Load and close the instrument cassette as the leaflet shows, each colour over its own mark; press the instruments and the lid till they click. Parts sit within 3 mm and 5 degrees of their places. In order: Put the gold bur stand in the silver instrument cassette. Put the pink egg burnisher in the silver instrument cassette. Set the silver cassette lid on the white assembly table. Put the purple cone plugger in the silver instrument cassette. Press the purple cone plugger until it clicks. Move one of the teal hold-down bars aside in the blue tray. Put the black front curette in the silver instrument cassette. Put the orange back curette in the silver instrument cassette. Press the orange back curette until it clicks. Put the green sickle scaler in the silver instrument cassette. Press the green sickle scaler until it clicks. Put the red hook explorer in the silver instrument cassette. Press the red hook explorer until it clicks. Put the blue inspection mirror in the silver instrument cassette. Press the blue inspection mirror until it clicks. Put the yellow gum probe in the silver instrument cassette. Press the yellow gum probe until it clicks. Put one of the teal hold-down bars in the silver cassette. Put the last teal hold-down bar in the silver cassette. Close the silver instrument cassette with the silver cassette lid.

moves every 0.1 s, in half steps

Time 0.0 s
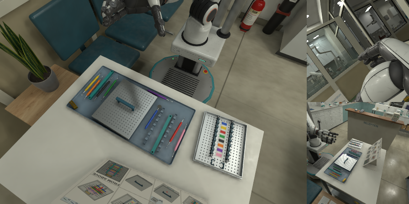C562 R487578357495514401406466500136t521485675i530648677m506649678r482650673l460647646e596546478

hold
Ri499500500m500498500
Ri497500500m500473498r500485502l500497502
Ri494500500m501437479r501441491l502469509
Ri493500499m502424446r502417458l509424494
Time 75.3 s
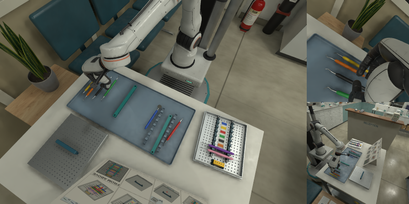C562 R440664357501600500415501553002t525550655i525585656m509561605r486558593l470556584e537577420

R501534502501500502500
R501530502
R501524502
R500512500
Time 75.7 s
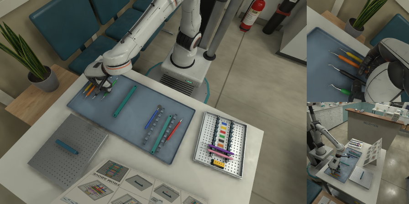C562 R440671357501600501415500553002t525550654i525585656m509561605r486558593l470556584e536577418

hold
hold
Rt500499500
Rt500504500i500496500
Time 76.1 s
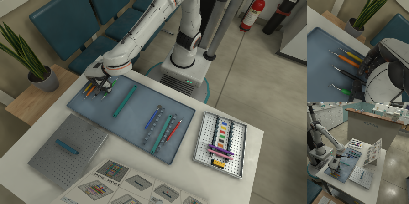C562 R440671357500600501415500553002t524550654i525585656m509561605r486558593l470556584e536577418

hold
Ri500495500
Rt500503500i501495500
Rt500503500i501496500
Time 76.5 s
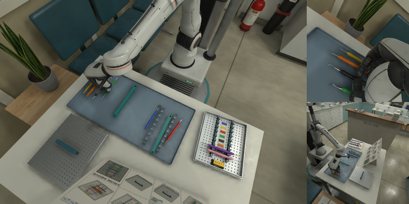C562 R440671357500600501415500553000t524554654i526580656m509561605r486558593l470556584e536577418

Rt500499500i500501500
Rt500501498i500498498m499500499r500500499l500500499
Rt501504497i501495497m500500496r500500496l500500496
Rt501507497i501493497m500499495l501500496
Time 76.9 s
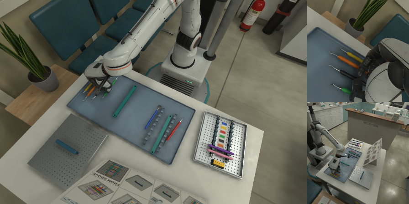C562 R440671357500600501415500553000t524553654i526579656m509562604r486557592l470556583e536577418

Rm500500495r500500496l501501496
R503496501m500500495r500500496l501501497
R504482503m500500496r500501496l501501497
R511464499499504498500m500500496r500501496l500501497
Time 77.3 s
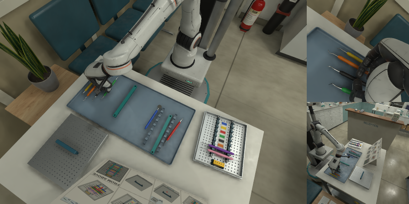C562 R440670357501600501415500553000t524553655i526578656m509561597r486558587l470557578e536577419

R529450487499510498500m500500496r500501496l500501497
R556450474499516498500m500500496r500501496l500501497
R584458462496524497500m500500496r500501496l500501497
R603472455496530496500
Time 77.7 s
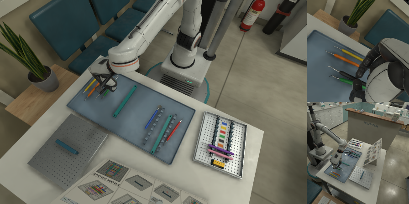C562 R451660352501600499423502563000t524553655i526578656m509561592r486559582l469559574e539577418

R611484449495532494500t501508496i501494498m500502498r499502498l500501498
R613492448495532494500
R612496450496532493500
R613500450495534491500
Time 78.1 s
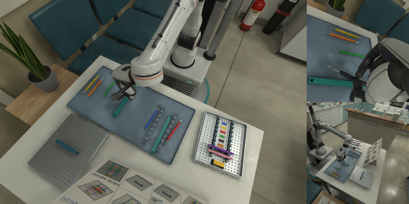C562 R475657341502600494440506580000t524553655i526579657m509563590r486560580l469560572e543578413

R613500450494534492500
R612500450494532492500
R613498450494532492500
R613500450495534494500
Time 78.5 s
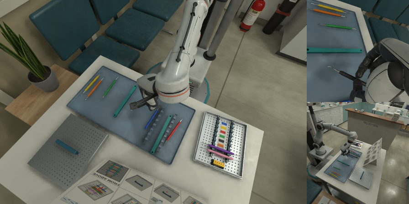C562 R499657329503599489463511592000t524554655i526579657m509563590r486560580l469560572e545580406

R612500450493534495500
R613500450493532495500
R615500449493532495500
R613500450491532496500
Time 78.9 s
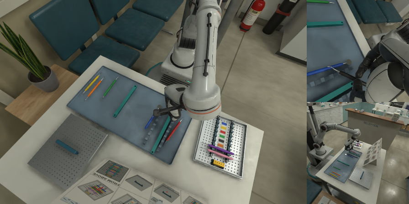C562 R524657317500599485487515598000t524554655i526579657m509563590r486560580l469560572e549584398

R612500450491532496500
R616500450492534497500
R616500450492534497500
R613502450491532496500
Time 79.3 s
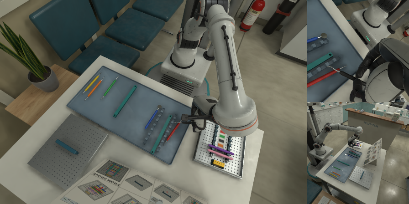C562 R548658306495598481512520597000t524554655i526579657m509563590r486560580l469560572e555589389

R612502450489532496500
R603506455490530498500
R590510461492526497500
R568512470494520496500
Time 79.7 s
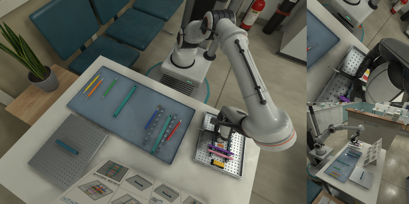C562 R569660296489597478533524591000t524554655i526579657m509563590r486560580l469560572e561596381

R547512478494512496500
R529508486494506496500
hold
hold
